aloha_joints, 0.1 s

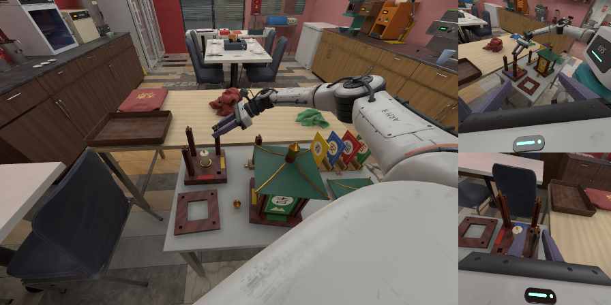R joints 87 48 -117 52 -10 53 -96, 646 -288 177, 39 72 -57, 88 -47 0, 40. L joints 45 65 -13 99 -47 90 -31, 415 236 436, 5 -90 -44, -94 -20 29, 128. Torso joints 397. Base. Head -32 45. Camera 139 -43 608, 60 -37 -71, -53 -85 0
[0.777, 1.135, -0.223, 1.727, -0.829, 1.573, -0.541, 1.00, 1.517, 0.842, -2.035, 0.915, -0.168, 0.930, -1.670, 0.31, 0.397, 0.000, 0.000, 0.000, -0.557, 0.787]

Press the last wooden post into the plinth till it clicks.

[0.777, 1.136, -0.223, 1.728, -0.829, 1.572, -0.541, 1.00, 1.540, 0.879, -2.038, 0.936, -0.184, 0.950, -1.662, 0.31, 0.397, 0.000, 0.000, 0.000, -0.554, 0.787]
